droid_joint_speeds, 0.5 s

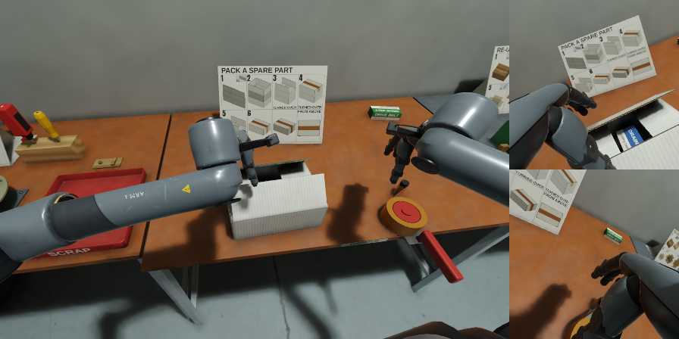R joints -35 81 27 131 51 -72 67, 449 -468 1029, -2 3 -100, 82 -57 -3, 88, tips 17 -6 123, 28 99 125, 6 99 124, -17 99 121. L joints 64 34 -68 116 31 -78 95, 532 -111 1038, 5 -31 -95, -100 6 -7, 91, tips 17 7 124, 29 -101 125, 6 -100 125, -17 -100 121. Torso joints 687. Base. Head -14 46. Camera 128 -20 1443, 68 -17 -72, -25 -97 0

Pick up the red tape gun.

[-0.19, -0.14, -0.10, 0.04, -0.53, -0.27, 0.59, 0.08, 0.000, 0.000, 0.000, 0.000, 0.000, 0.000, 0.000, 0.000, 0.000, 0.000, 0.000, 0.000, -0.01, 0.00, 0.00, 0.00, -0.01, 0.00, 0.00, 0.05, 0.000, 0.000, 0.000, 0.000, 0.000, 0.000, 0.000, 0.000, 0.000, 0.000, 0.000, 0.000, 0.003, 0.000, 0.000, 0.000, 0.00, 0.00]
